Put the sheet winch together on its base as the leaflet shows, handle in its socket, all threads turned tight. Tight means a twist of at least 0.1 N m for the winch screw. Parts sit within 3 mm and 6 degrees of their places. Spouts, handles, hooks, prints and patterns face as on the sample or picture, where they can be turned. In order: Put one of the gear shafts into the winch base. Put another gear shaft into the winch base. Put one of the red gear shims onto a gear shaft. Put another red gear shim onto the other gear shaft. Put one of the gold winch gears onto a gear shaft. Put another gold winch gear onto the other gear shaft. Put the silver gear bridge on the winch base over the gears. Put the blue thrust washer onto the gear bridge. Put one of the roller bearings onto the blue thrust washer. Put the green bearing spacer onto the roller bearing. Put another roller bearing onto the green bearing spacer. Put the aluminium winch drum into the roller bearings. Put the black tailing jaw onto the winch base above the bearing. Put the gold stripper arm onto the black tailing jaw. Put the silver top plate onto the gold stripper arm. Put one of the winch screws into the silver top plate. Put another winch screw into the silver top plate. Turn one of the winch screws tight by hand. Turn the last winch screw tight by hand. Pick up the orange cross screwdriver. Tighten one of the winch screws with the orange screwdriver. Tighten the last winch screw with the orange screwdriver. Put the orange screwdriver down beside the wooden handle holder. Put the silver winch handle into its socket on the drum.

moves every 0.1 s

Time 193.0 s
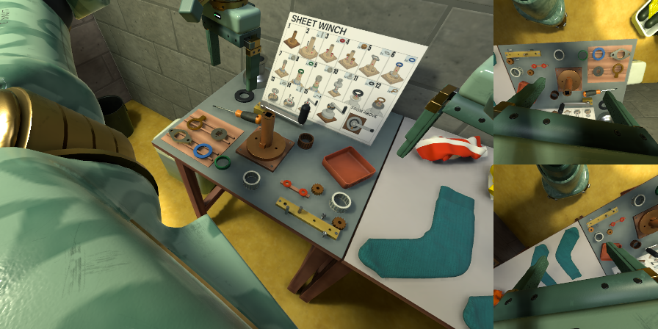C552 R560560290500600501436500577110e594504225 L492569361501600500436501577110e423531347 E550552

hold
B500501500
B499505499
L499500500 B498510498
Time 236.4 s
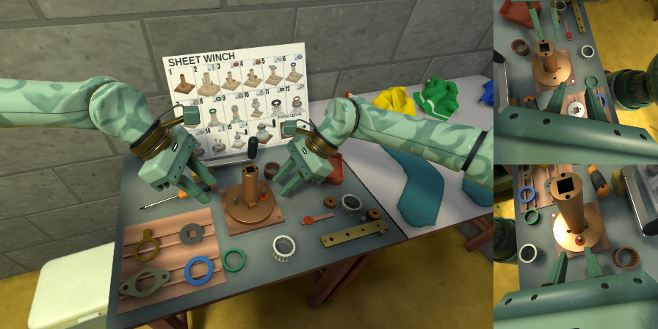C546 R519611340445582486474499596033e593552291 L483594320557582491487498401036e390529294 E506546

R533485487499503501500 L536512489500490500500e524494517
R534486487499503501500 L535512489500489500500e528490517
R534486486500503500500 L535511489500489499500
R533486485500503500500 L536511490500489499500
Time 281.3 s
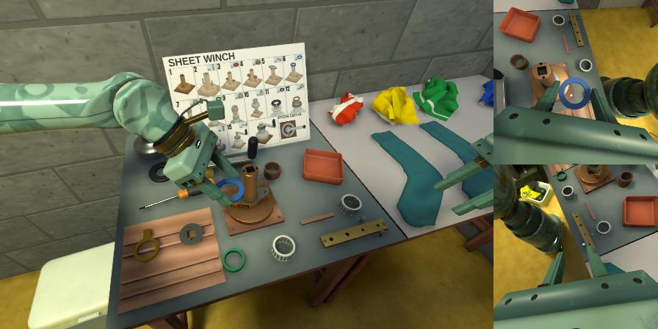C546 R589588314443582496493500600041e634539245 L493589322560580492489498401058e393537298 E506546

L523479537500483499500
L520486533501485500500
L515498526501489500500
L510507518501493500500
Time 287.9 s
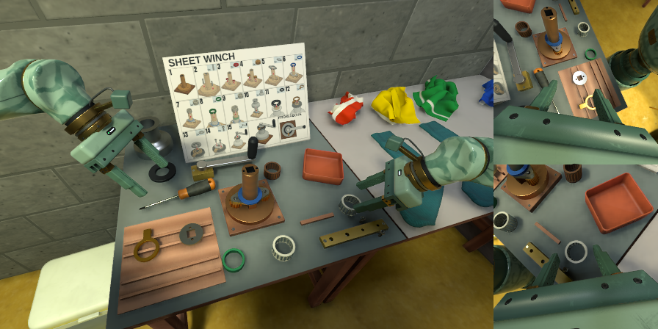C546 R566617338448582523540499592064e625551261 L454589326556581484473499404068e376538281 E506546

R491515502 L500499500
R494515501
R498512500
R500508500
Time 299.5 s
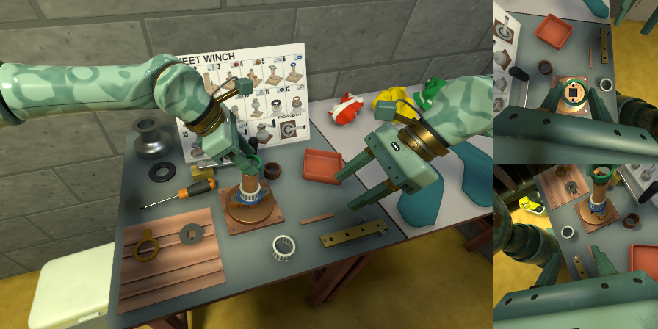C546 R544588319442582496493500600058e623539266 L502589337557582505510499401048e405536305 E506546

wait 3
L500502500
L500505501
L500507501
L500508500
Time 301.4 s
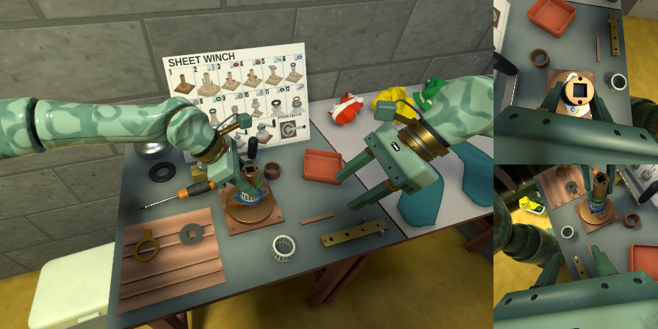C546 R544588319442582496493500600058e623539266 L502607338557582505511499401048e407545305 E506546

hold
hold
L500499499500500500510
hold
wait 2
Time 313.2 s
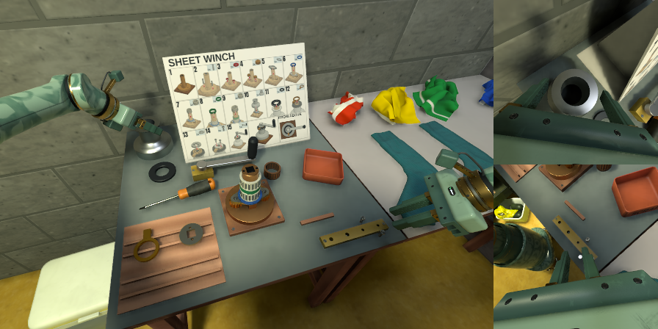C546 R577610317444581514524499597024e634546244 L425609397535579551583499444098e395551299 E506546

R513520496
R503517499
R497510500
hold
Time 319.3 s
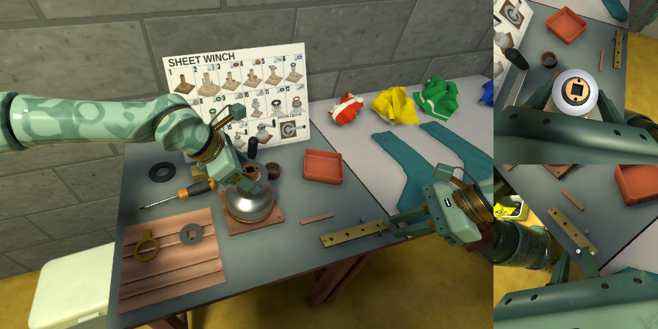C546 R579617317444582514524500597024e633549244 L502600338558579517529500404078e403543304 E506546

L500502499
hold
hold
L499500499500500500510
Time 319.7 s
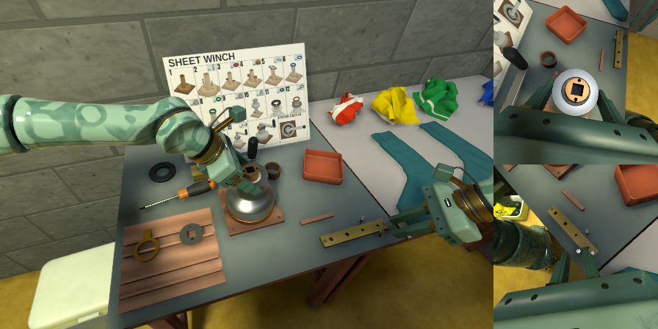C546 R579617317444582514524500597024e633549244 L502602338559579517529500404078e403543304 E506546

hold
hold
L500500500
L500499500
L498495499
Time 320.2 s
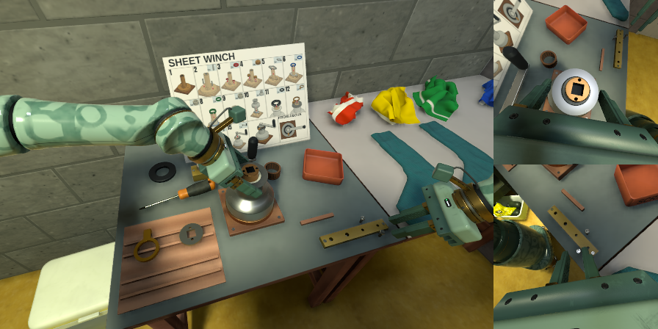C546 R579617317444582514524500597024e633549244 L502602338559579517529500404088e403543304 E506546

L495489498
L491483497
L488480498500501500504
L481485502
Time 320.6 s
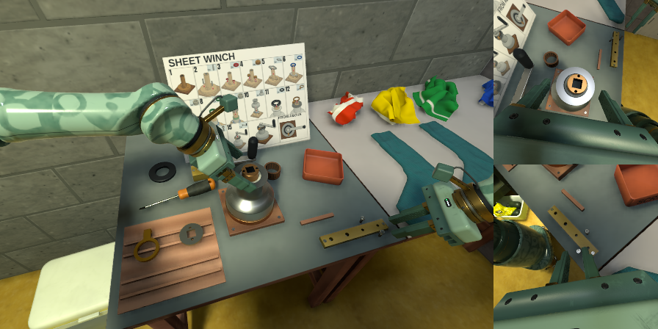C546 R579617317444582514524500597024e633549244 L498595337559579517528500404092e399540302 E506546

L473493507499501500500
L465503512499502501500
L460510516500503501500
L457514519500504501500
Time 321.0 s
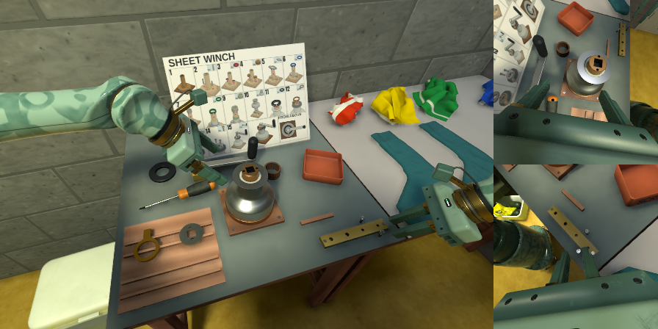C546 R579617317444582514524500597024e633549244 L482597343559580514525499403092e391541296 E506546

L456515519500504501500
L456516519500503501500
L456516519500503502500
L456516520500504502500
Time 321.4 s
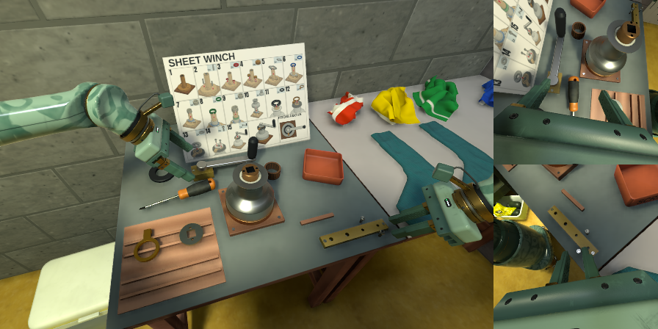C546 R579617317444582514524500597024e633549244 L463603352558581511520499402092e386545292 E506546

L455516520500504501500
L455516519500503501500
L456516519500503502500
L459516518500503502500
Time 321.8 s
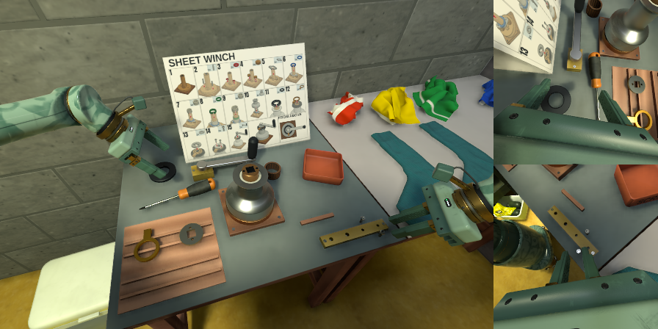C546 R579617317444582514524500597024e633549244 L444611360558581507515499401092e385548291 E506546

L463517517500503501500
L473519513500503501500
L485520509
L495518505
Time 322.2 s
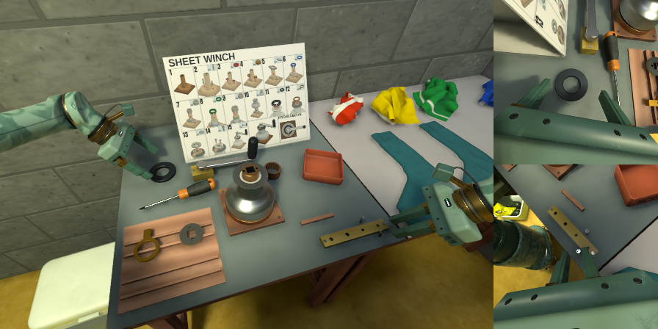C546 R579617317444582514524500597024e633549244 L434619366558581505511498401092e390553294 E506546

L501513502
L503506501
L501501500
hold
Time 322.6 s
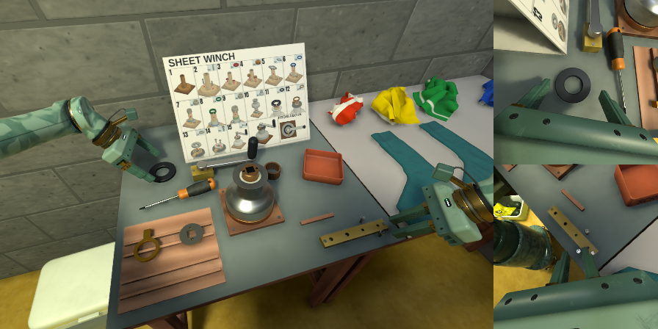C546 R579617317444582514524500597024e633549244 L435622366558582505511498401092e392555295 E506546

hold
hold
L504502502
L508506503500501500500
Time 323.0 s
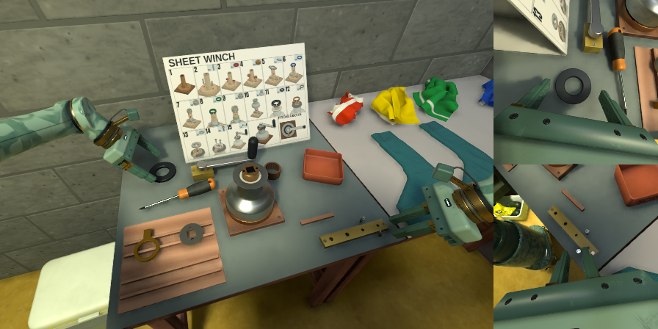C546 R579617317444582514524500597024e633549244 L436622367557582505511499401092e392555295 E506546

L510510503
L509512502
L505511501
L502507500
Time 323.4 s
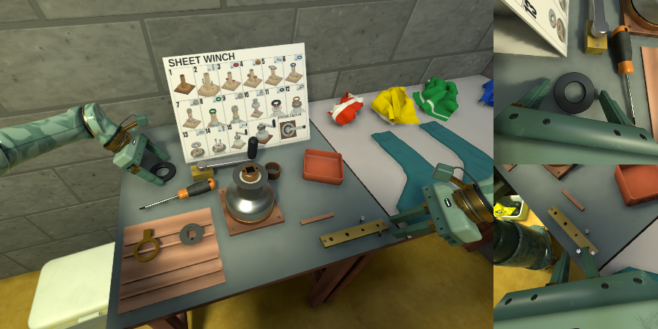C546 R579617317444582514524500597024e633549244 L439627368558582505511498401092e396558297 E506546

L501504500
L500501500
hold
hold
L500499499501500500473
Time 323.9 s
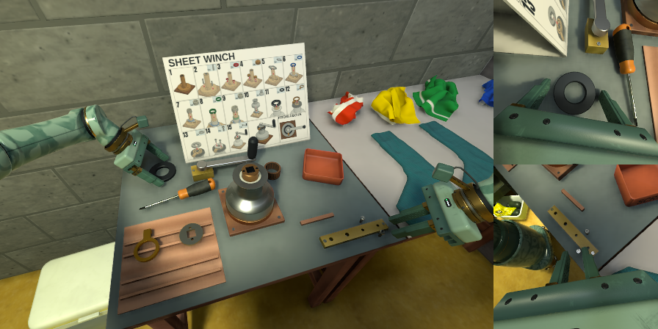C546 R579617317444582514524500597024e633549244 L439628368558582505511498401092e396559298 E506546

hold
hold
hold
L500497500
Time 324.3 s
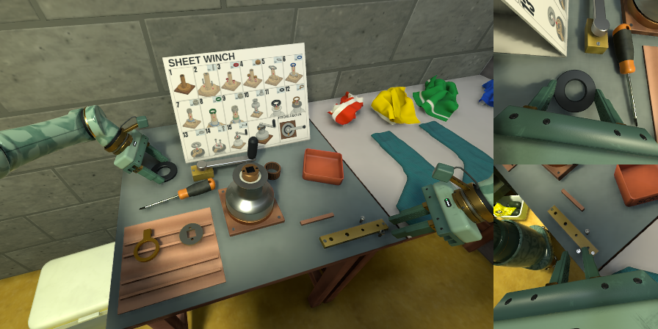C546 R579617317444582514524500597024e633549244 L439628367558582505511499401071e396558297 E506546

L500492500
L502485499e495488500
L506478497
L514473493
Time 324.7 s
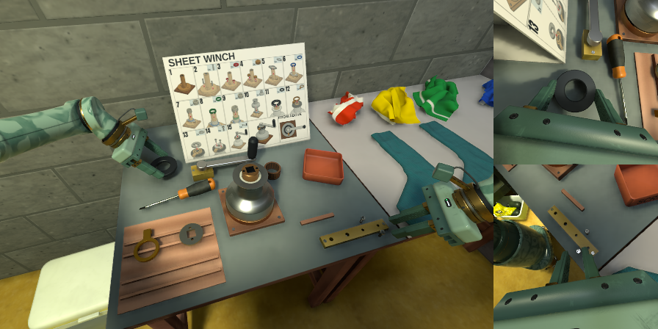C546 R579617317444582514524500597024e633549244 L440622367557582506511499401071e394554297 E506546

L525471488
L533470485
L537471483
L539472482
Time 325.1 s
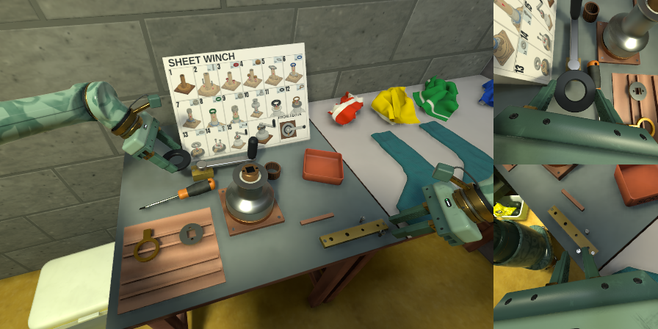C546 R579617317444582514524500597024e633549244 L455608360557582506511499401071e390547295 E506546

L539472482
L539473482499500499500
L540473482
L541474482500500499500
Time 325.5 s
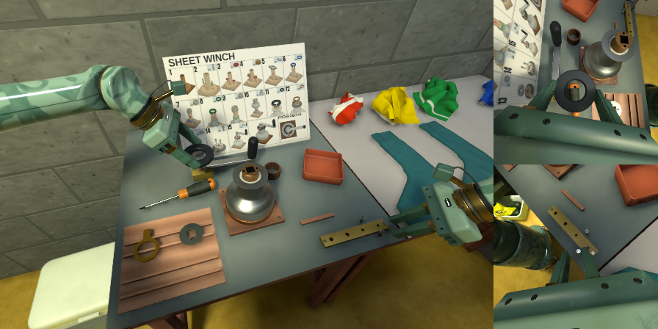C546 R579617317444582514524500597024e633549244 L470598353557582505511499401071e392542297 E506546

L540475481
L541477480e512485508
L542479480
L541483480
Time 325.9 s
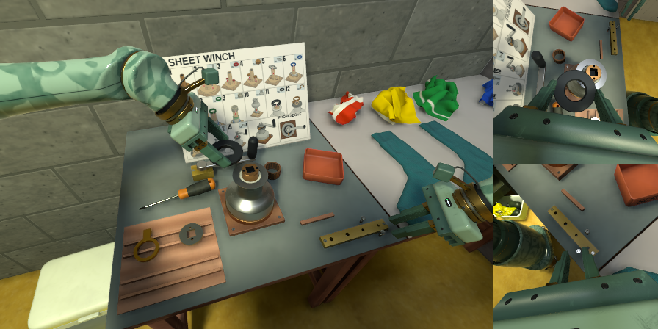C546 R579616317444582514524500597024e633549244 L490587344557582505511499401071e397536301 E506546

L538486481500500499500
L532494484
L523503488
L514510492
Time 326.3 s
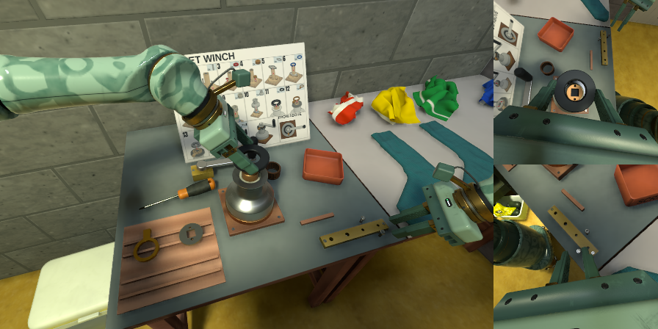C546 R579616317444582514524500597024e633549244 L502587338558582506511499401071e405534304 E506546

L506512496
L501509498
hold
hold
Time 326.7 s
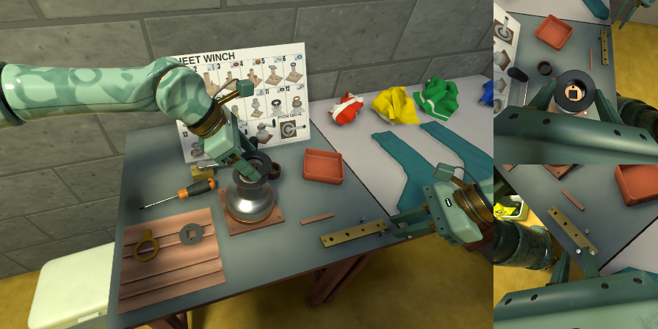C546 R579616317444582514524500597024e633549244 L503590337558581506511499401071e406536305 E506546

L500500500
hold
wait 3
L499499500
L498501500
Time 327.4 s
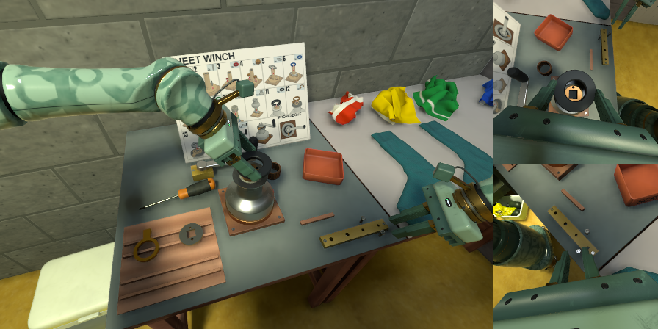C546 R579616317444582514524500597024e633549244 L503590337558581506511499401071e406536305 E506546

L497502500
L496503499
L496503499500501501500
L497504499
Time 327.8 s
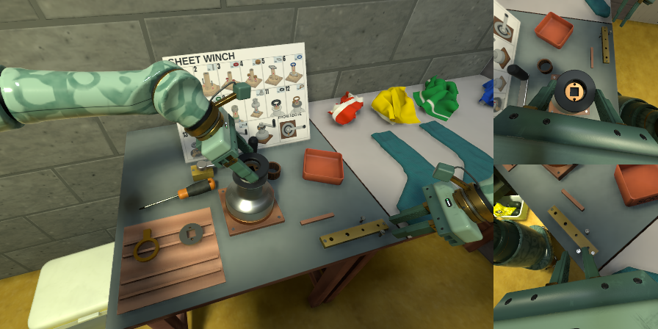C546 R579616317444582514524500597024e633549244 L502591337557582505511499401071e405537305 E506546

L499504500
L499505500
L500505499
L500505499
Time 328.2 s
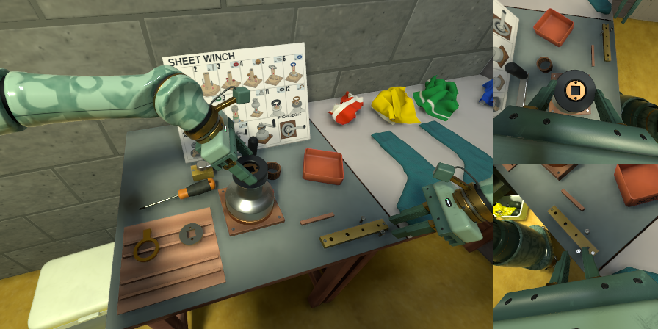C546 R579616317444582514524500597024e633549244 L501594337557582505510499401071e405538305 E506546

L500504499
L500504500
L500505500
L500505499
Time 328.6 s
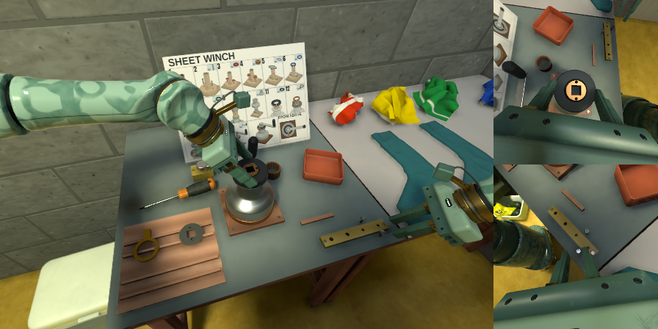C546 R579616317444582514524500597024e633549244 L501596338557582505510499401071e405539305 E506546

L500504499
L499504499
hold
L500499500
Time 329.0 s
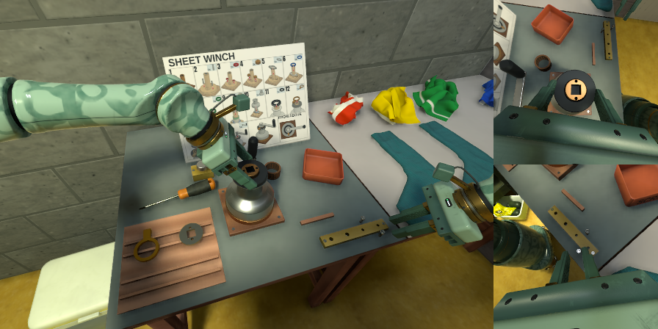C546 R579616317444582514524500597024e633549244 L501597337557582505510498401071e405540305 E506546

hold
hold
hold
hold
hold
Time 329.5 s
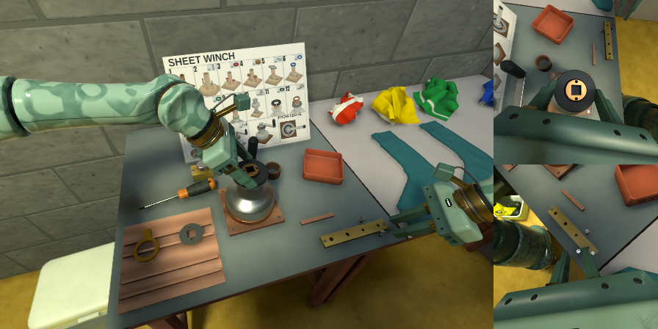C546 R579616317444582514524500597024e633549244 L501597337557582505510499401071e405539305 E506546

L500500500500500500510
hold
hold
hold
L499499499
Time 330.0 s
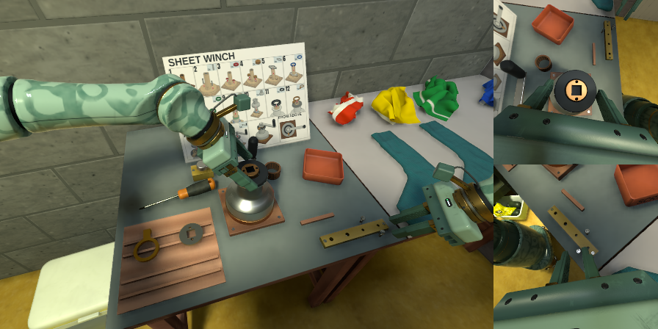C546 R579616317444582514524500597024e633549244 L501597337557582505510499401081e405539305 E506546

hold
hold
hold
L497495499
L493489499
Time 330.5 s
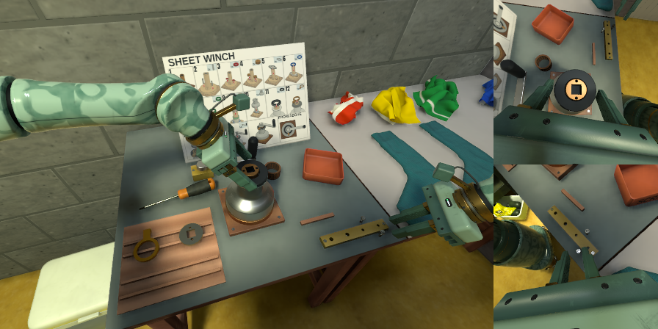C546 R579616317444582514524500597024e633549244 L501596337557582505510499401081e405539305 E506546

L488484498500501500500
L483483496500503500487
L476491491500508500500
L470501487500513500500
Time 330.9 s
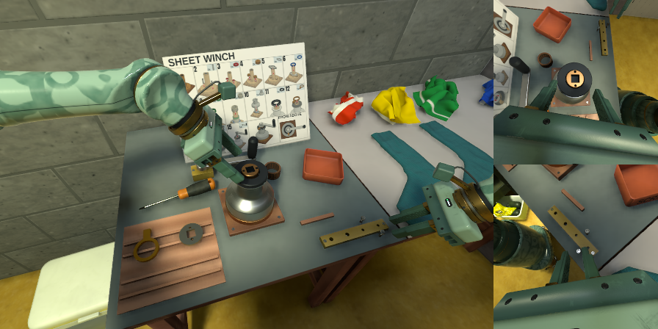C546 R579616317444582514524500597024e633549244 L493591335557582502505499400068e398537301 E506546

L468509485500517500500
L468513483499518500500
L468515483499519500500
L467515483500519500500
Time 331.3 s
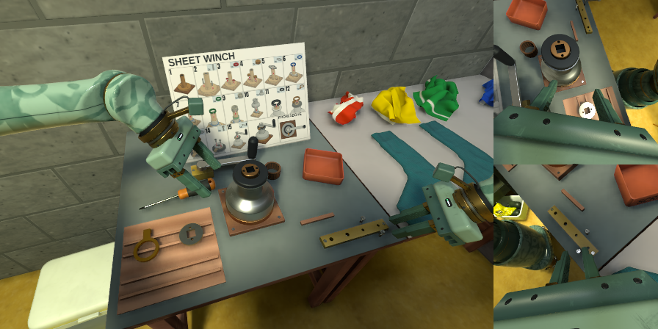C546 R579616317444582514524500597024e633549244 L479595329556582487478499402068e390540295 E506546

L467515483500519500500
L467514483500519500500
L467515483500519501500
L466515484500519501500
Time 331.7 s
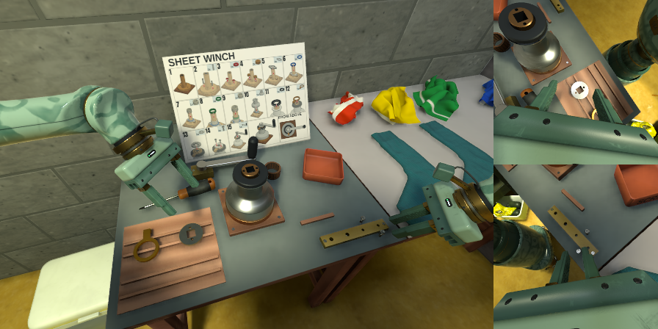C546 R579616317444582514524500597024e633549244 L465602321551581472452499412068e384542290 E506546

L466515484500519500500
L467515484500519500500
L466515484500519501500
L468516484500518501500e496498496
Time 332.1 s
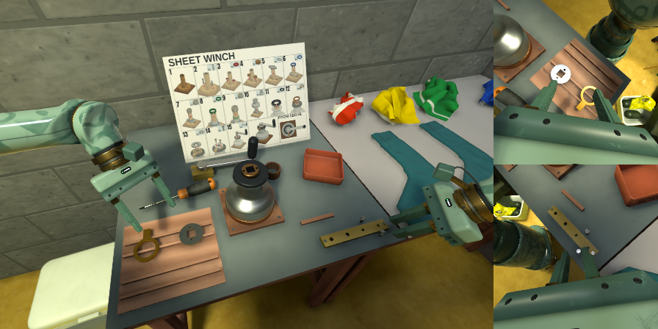C546 R579616317444582514524500597024e633549244 L450608315541581459430500429068e380543287 E506546

L474519484500515500500
L482522486500512500500
L492519489500507501500
L499514493
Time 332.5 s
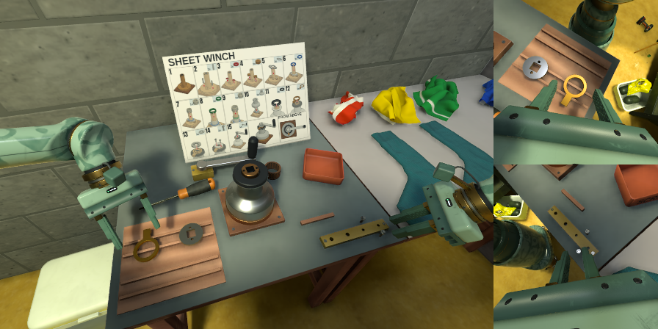C546 R579616317444582514524500597024e634548244 L443617309534581452418500442068e379544285 E506546

hold
L501502499
hold
hold
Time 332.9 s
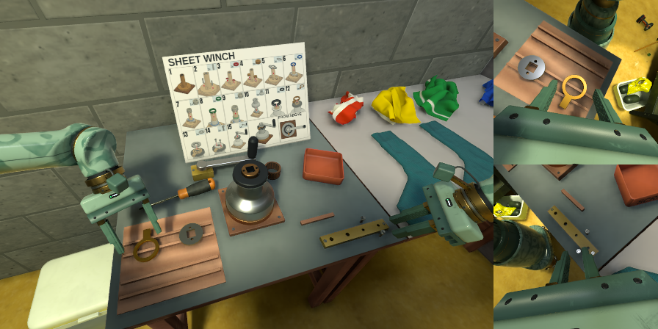C546 R579616317444582514524500597024e633548244 L443619308533581452418499442068e380545285 E506546

hold
L502502497
L504506495
L505510494
L504512494500500501500
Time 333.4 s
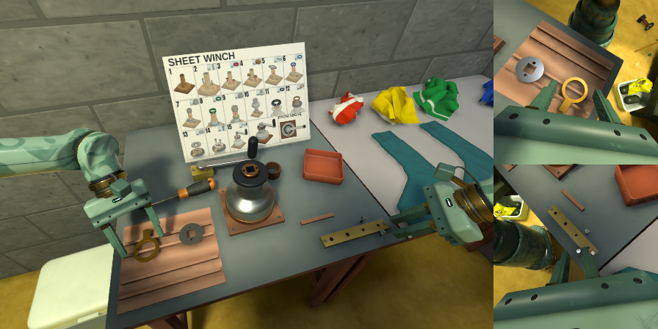C546 R579616317444582514524500597024e633548244 L444621306533581452418499442068e380546286 E506546

L503511496
L501508498
hold
hold
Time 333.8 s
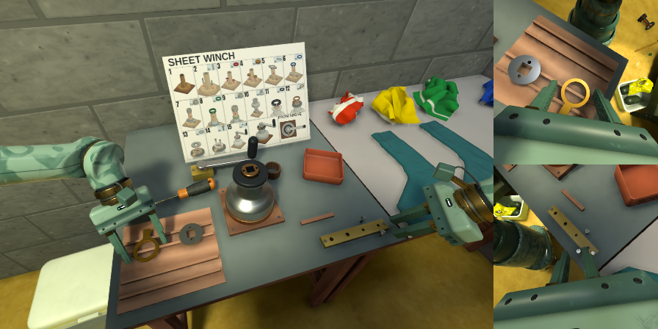C546 R579616317444582514524500597024e633548244 L445625305532582452418499442068e381548286 E506546

hold
L500499499500500500475
hold
hold
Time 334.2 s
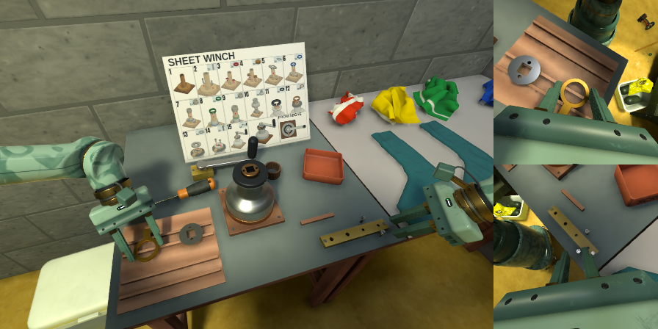C546 R579616317444582514524500597024e633548244 L445625305532582452418499442052e381548286 E506546

L500500500
L500497500
L500491500500499500500
L502485501500496500500
L506480503500491500500
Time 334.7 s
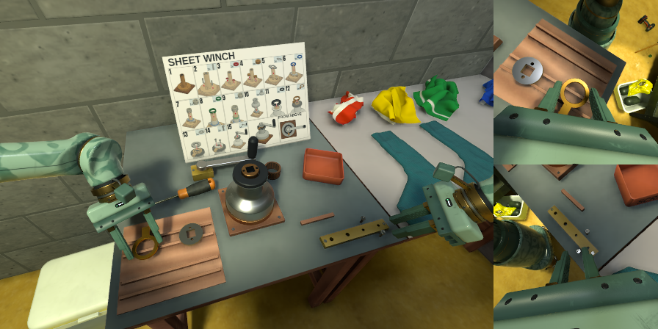C546 R579616317444582514524500597024e633548244 L445621306534582453420499440052e380547285 E506546

L510479505500487500500
L512481506500483500500
L514485506500481499500
L514488507500481499500
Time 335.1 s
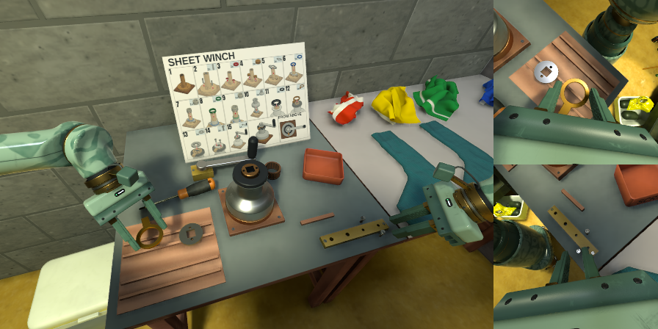C546 R579616317444582514524500597024e633548244 L450614308543582462436499423052e377545282 E506546

L513489507500481500500
L513489508500481500500e496495495
L513490508500481499500
L513490507500481499500
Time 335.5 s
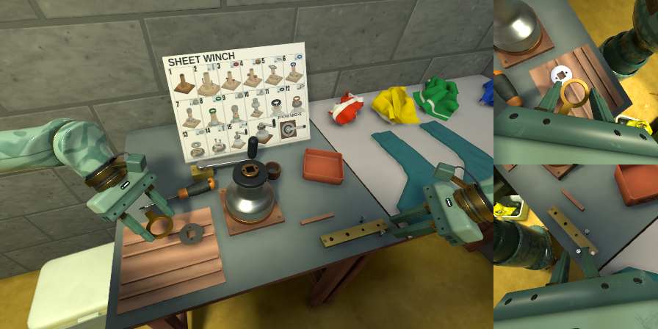C546 R579616317444582514524500597024e633548244 L456609312552582476460498408052e375544280 E506546

L512490507500481500500
L512490508500480500500
L512490508500480500500
L512490507500481500500
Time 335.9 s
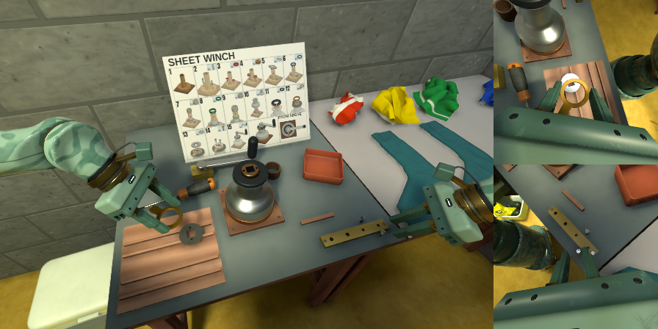C546 R579616317444582514524500597024e633548244 L461606315557582490485498401052e374543278 E506546

L512490507500481500500
L512491508500481500500
L512491508500481500500
L512491507500481500500
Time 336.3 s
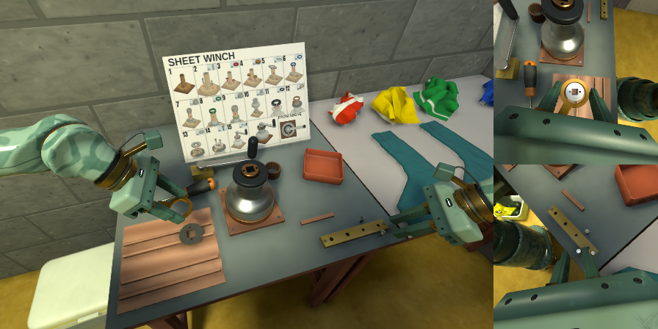C546 R579616317444582514524500597024e633548244 L467602319556582508517498402052e374543279 E506546

L511490507500480500500
L511490507500480499500
L511491507500481500500
L511492507500481500500e510494513
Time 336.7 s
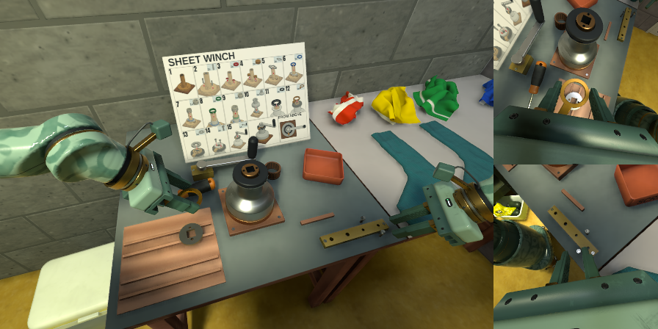C546 R579616317444582514524500597024e633548244 L471598322552582523542498409052e377542282 E506546

L511491507500481500500e513495515
L511491507500480500500e514497516
L511492507500480500500
L511492507500481500500
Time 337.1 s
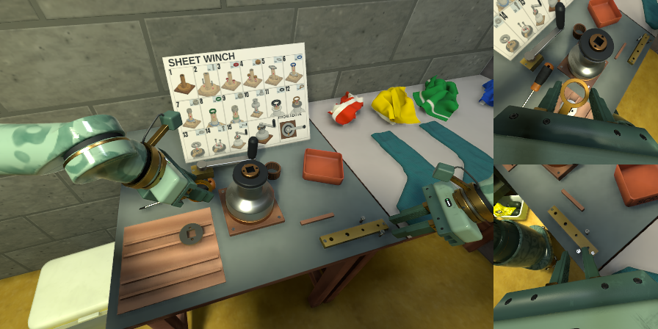C546 R579616317444582514524500597024e633549244 L476595326542582538569499428052e383541290 E506546

L510492507500481500500
L510492507500481500500
L511492506500481500500
L511492506500481501500
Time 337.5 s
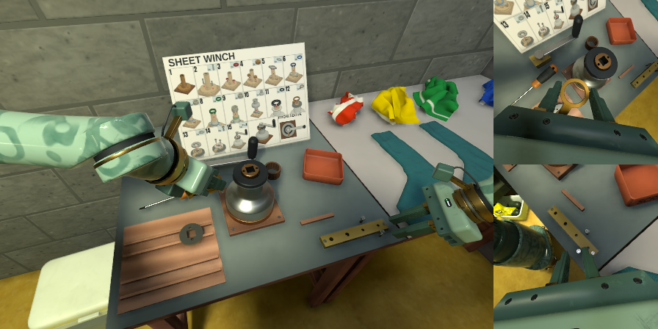C546 R579617317444582514524500597024e633549244 L481592329529582548587498450052e393539298 E506546

L511493506500481501500
L511493506500481500500e532488517
L511493506500481500500
L511493505500481500500
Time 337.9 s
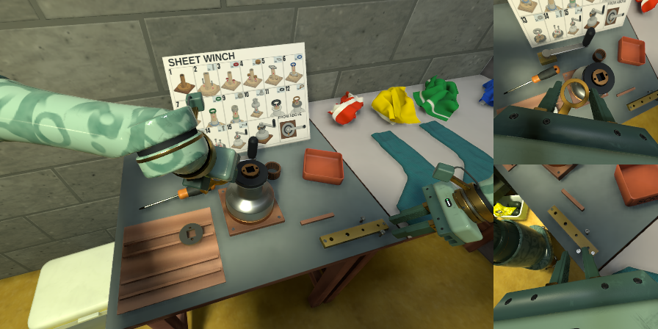C546 R579616317444582514524500597024e633549244 L486589332514583555597499477052e406534305 E506546

L511494505500481500500e534486511
L511494505500481501500e536479509
L511495505500481501500e537475506
L511495505500481500500e535481504
